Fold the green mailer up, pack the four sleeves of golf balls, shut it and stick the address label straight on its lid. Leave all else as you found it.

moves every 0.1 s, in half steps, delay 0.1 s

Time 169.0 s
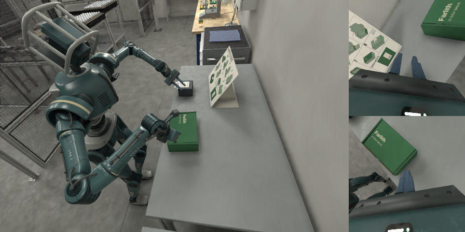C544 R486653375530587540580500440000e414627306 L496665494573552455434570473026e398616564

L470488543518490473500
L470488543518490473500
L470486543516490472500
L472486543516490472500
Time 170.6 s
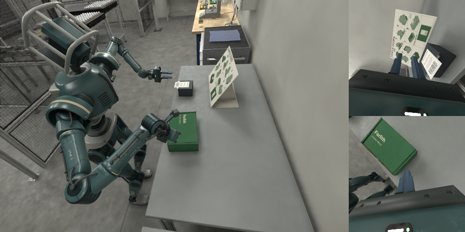C544 R485653376530587540580500440000e413627308 L478659524599511489490599501026e376607567

B480525496
B479526496
B482522497
L502500499 B488514498
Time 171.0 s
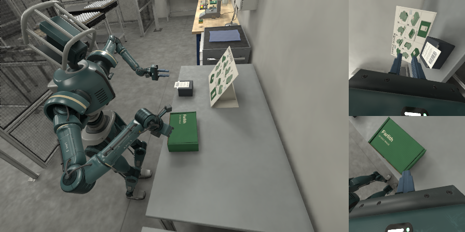C544 R476653386530587540579500439000e403627318 L470659534599510487490599501026e369607578

hold
hold
hold
hold
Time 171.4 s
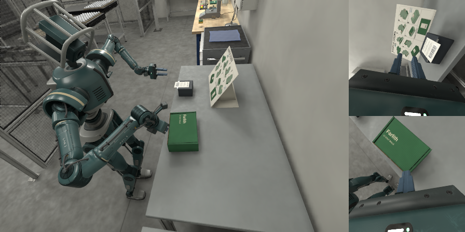C544 R475653387530587540579500439000e402627319 L469659535599510487490599501026e368607579

hold
hold
hold
L490530494
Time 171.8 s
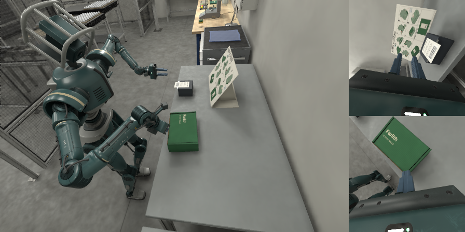C544 R475653387530587540579500439000e402627319 L469659535599510487490599501026e368607579

L481558489
L479570488
L481564489
L486542494
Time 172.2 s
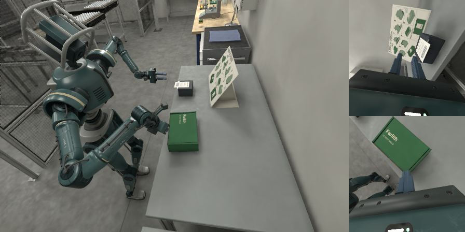C544 R475653387530587540579500439000e402627319 L466670533599510487490599501026e375613579

L494518496
L497506499
hold
L500500500
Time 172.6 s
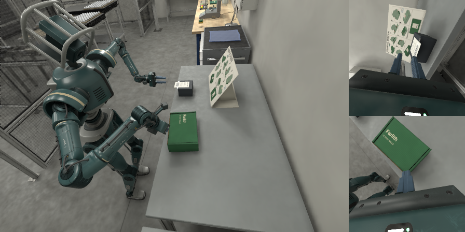C544 R475653387530587540579500439000e402627319 L465674533599510488490599501026e376614579

hold
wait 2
L521524503499502494500
L542548504498502487500
L551556504499500485500
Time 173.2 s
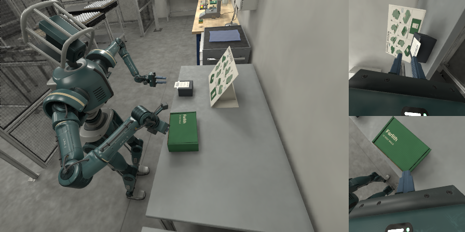C544 R475653387530587540579500439000e402627319 L469679533599506487494600501026e382620578

L550548502498500487500
L547528500499500494500
L545510496
L545502496
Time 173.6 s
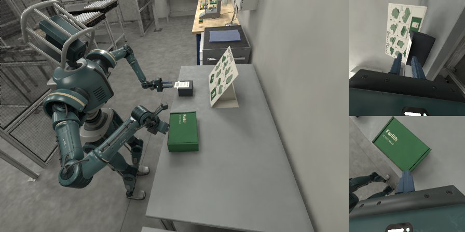C544 R475653387530587540579500439000e402627319 L479686533599500487500600500026e391628575

L542502495500500500474
L525502497
L508500498
hold
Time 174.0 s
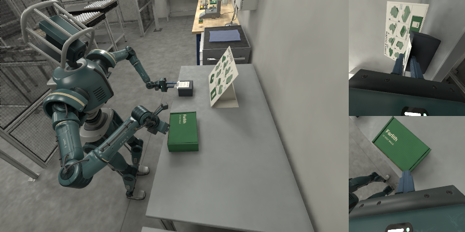C544 R475653387530587540579500439000e402627319 L485686532599500487500600500006e394630574

hold
hold
hold
hold
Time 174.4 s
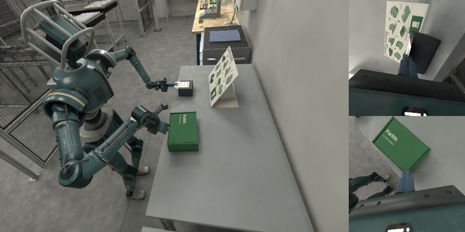C544 R475653387530587540579500439000e402627319 L485686532599500487500600500000e393630574

R535512517 L498496501
R570524535 L498490501
R587532542 L494486501
R586530540 L487474502
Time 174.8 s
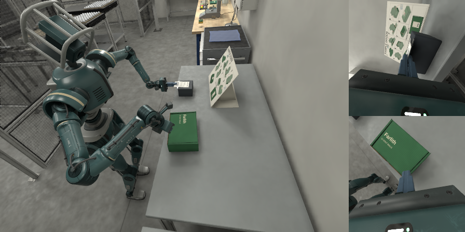C544 R484656391530587540580500439000e412630327 L485684532599500487500600500000e392629574

R581528539 L473454504
R573524536 L462434505
R550516525 L453424498
R523506511 L451424486500498500500
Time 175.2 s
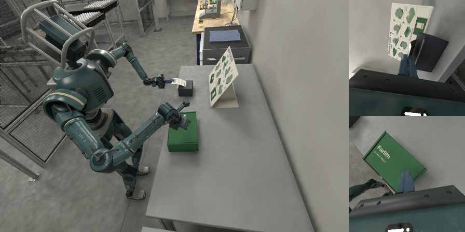C544 R500662399530587540580501440000e423633338 L478674533599500487500600500000e383620578

R507502501 L470448448501498502500
L497476411500498504500
L517496388500498504500e574552482
R503500501 L522502380500498504500e596562469
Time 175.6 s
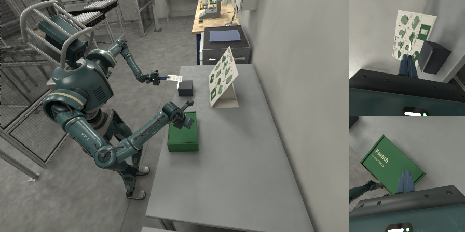C544 R502663400530587540579500439000e424633338 L474664516599503488497600500000e387622577

L520504377503498505500e603570455
L519506378503498505500e602574440
L511504377501498506500e598572428
L507502377501498506500e594568414
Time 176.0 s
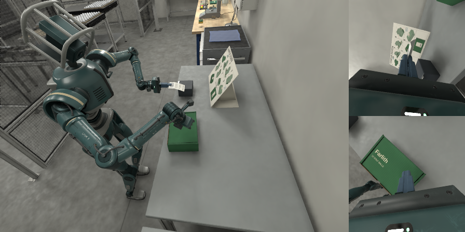C544 R502663400530587540579500439000e424633338 L478665493599506490494600501000e409637565

L508502378500498504500e586564403
L512504379500498504500e578558391
L514504378500498504500e570550384
L513502376503498505500e561542379
